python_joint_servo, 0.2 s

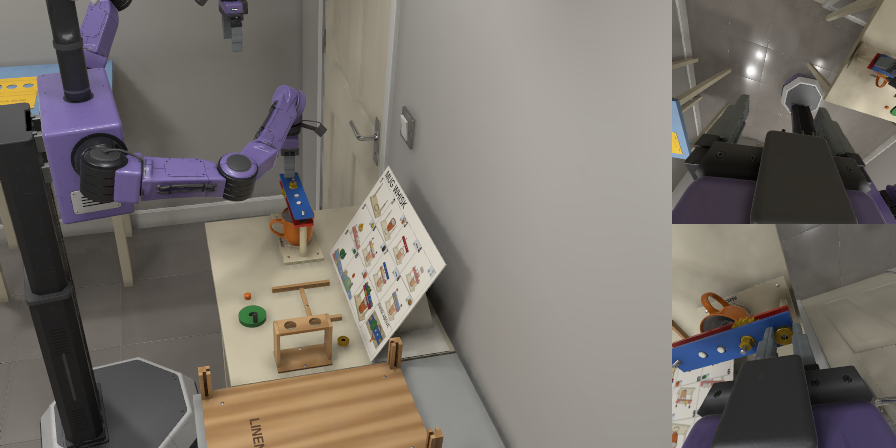R joints 79 10 105 68 -63 -122 -67, 567 -8 166, 0 0 -100, 26 97 0, 25. L joints 151 44 46 84 -8 -124 70, 499 309 433, 0 0 -100, 0 -100 0, 94. Torso joints 826. Base. Camera 35 -1701 1227, 30 76 -57, 93 -35 3
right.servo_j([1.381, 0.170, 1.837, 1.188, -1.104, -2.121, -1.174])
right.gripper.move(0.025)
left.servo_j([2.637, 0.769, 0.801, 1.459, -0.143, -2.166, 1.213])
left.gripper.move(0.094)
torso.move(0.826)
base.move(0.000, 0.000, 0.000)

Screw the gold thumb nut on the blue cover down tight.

right.servo_j([1.432, 0.181, 1.758, 1.188, -1.068, -2.052, -0.623])
right.gripper.move(0.010)
left.servo_j([2.636, 0.770, 0.802, 1.459, -0.144, -2.165, 1.213])
